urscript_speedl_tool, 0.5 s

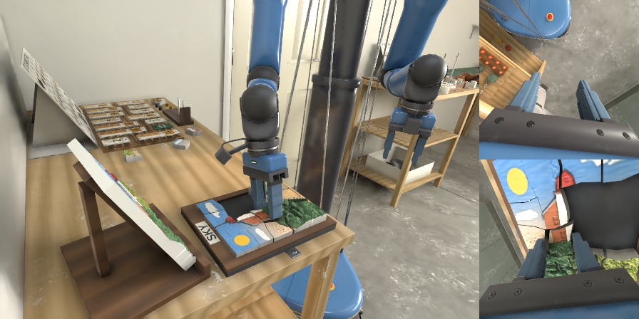R 78 374 527, 14 96 -23, -51 27 81, 44. L 448 325 724, 0 100 0, 91 0 -41, 60. Base. Camera 416, 2 44 90, 100 -5 0

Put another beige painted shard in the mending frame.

speedl(in_tool([0.001, -0.019, 0.003, 0.00, 0.00, 0.00]), a=5) # right
rq_move(136) # right
speedl(in_tool([0.000, 0.000, 0.000, 0.00, 0.00, 0.00]), a=5) # left
rq_move(93) # left
set_base([0.000, 0.000, 0.000])
